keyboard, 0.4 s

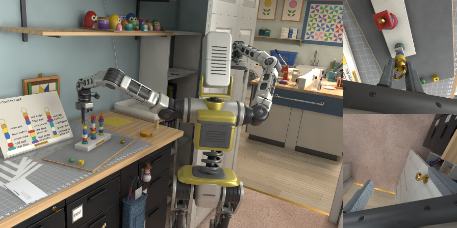R 408 325 1891, 0 100 0, -100 0 1, 110. L -432 558 1608, 0 100 -1, 64 0 -77, 21. Base. Camera 719, 2 29 96, 100 -7 0

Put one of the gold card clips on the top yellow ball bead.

L> e48 x21
